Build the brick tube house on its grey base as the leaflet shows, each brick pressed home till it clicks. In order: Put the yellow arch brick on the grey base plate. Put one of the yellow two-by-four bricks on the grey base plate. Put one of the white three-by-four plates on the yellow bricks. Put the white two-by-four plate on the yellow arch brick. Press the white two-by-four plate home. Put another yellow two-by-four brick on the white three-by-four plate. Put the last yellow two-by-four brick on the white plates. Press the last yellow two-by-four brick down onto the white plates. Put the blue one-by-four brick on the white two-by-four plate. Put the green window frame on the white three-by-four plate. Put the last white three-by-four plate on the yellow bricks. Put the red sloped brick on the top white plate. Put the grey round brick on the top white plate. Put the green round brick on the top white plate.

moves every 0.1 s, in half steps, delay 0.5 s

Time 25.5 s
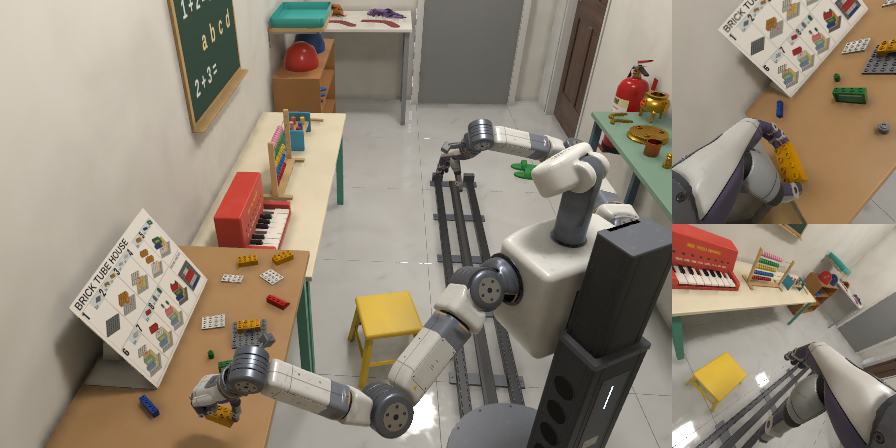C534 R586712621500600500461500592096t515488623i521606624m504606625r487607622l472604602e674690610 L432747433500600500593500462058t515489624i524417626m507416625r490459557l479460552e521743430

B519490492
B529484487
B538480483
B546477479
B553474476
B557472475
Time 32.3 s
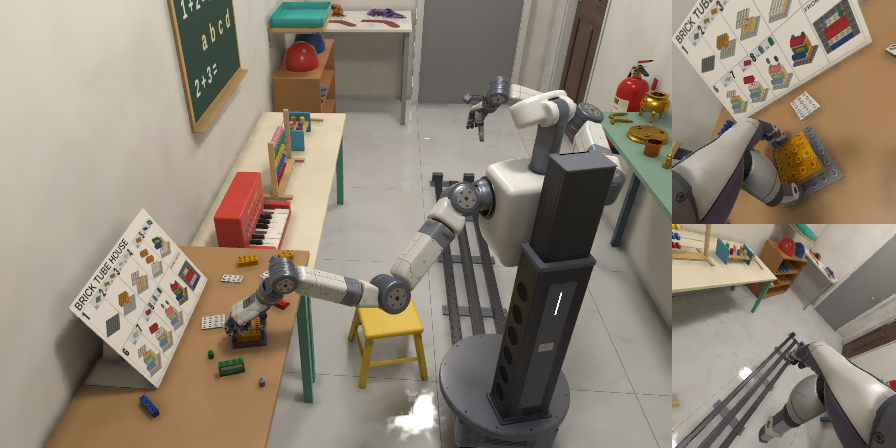C534 R626713710500600500483500599096t515488623i521606624m504606625r487607622l472604602e709690680 L435764510498600500599502513058t515489624i524417625m506416625r490457556l478459551e531751530

L500526500t503465492i499518498m500517496
L500520500
L500514500
L500508500t502472496i499514499m500513498
L500504500t501490500i500505500m500505500
L500502500t500501500i500499500m500499500
L500500500t500503500i500497500m500497500
Lt500504500i500495500m500495500
Lt500508500i500491500m500492500r500502504l500500503
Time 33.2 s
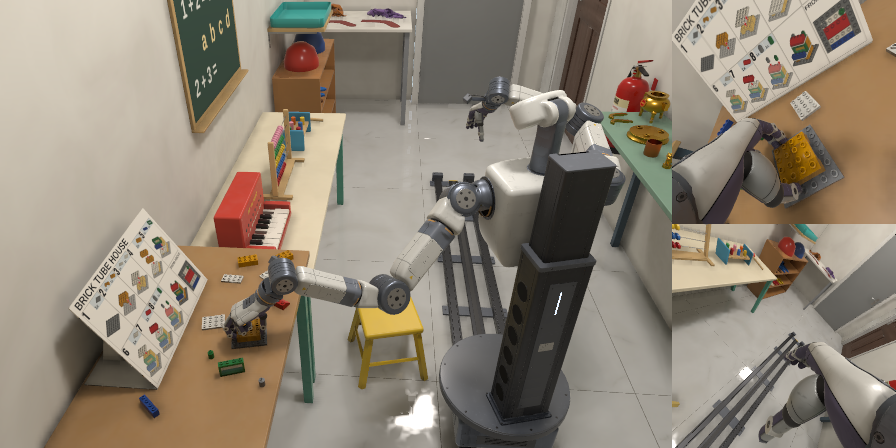C534 R626712710500600500483500599096t515488623i521606624m504606625r487607622l472604602e709690680 L435764510498600500599502513057t514489624i524417625m506417625r490457556l478459551e531751530

L500496500t501505500i500496500m500496500r500501504l500501503
L500482500t501502500m500499500r500500505l501502506
L500468500r500501505l500501503
L500460500t500499500i500501500r500500503l500500503
L501462501r500500502l500500502
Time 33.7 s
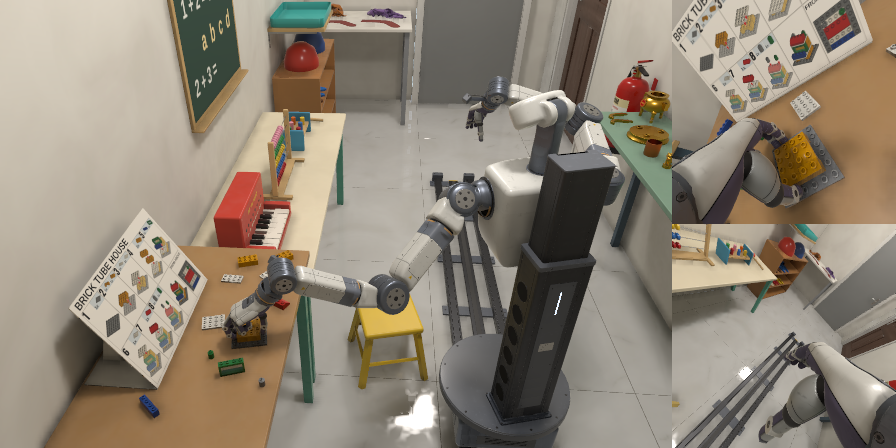C534 R625712710500600500483500599096t515488623i521606624m504606625r487607622l472604602e709690680 L435764510499600501599501513065t514493624i524413626m506413625r490457556l478459551e530751530

L500474500r500500502
L500492500l501500501
L500500500l501500501
Lr500501501
hold
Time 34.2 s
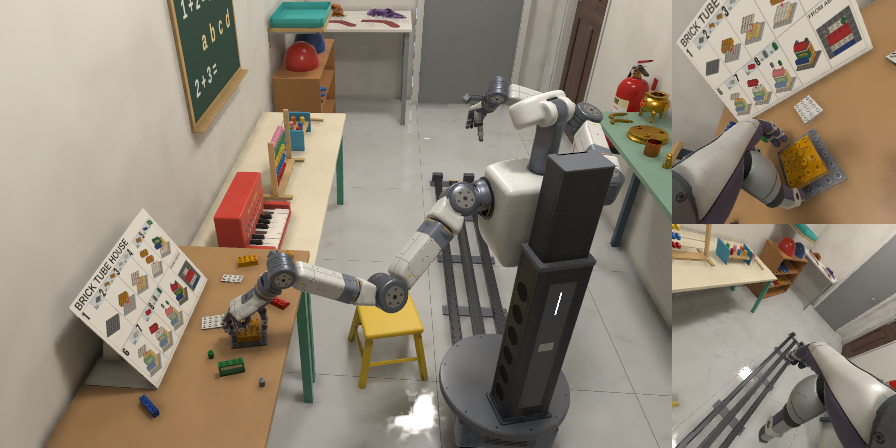C534 R625712710500600500483500599096t515488623i521606624m504606625r487607622l472604602e709690680 L435759509499600501599501513073t515497624i524409625m506409625r490459563l478460557e529748529

Lt500501500i499498500m500506499l500500501
Lt500506500i496492500m499526490
Lt500511500i494489500m499540472
Lt500513499i493490499m500535458
Li495494498m501519467
hold
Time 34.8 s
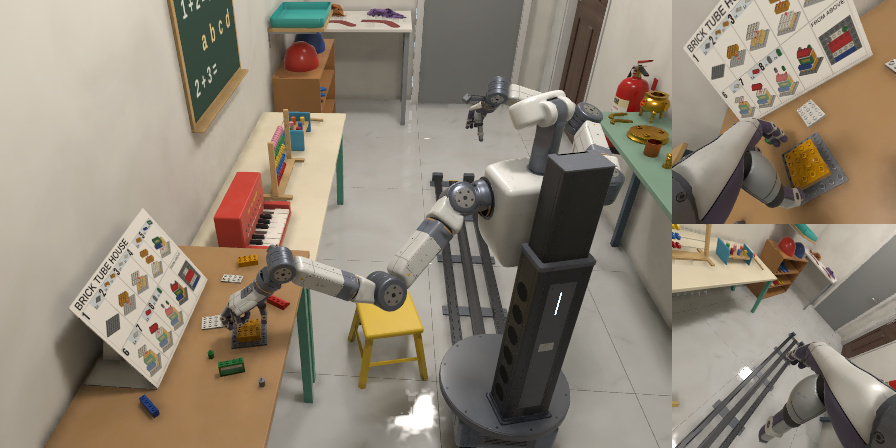C534 R625712710500600500483500599096t515488623i521606624m504606625r487607622l472604602e709690680 L435755510499600501599501513073t515497624i524410625m506410625r490460566l479460559e528747529

Lm501502493
Li500499500m500500494
hold
L500500503500498500500t500492502i500508502m500500498
L502502513500496500500t500484501i500511502
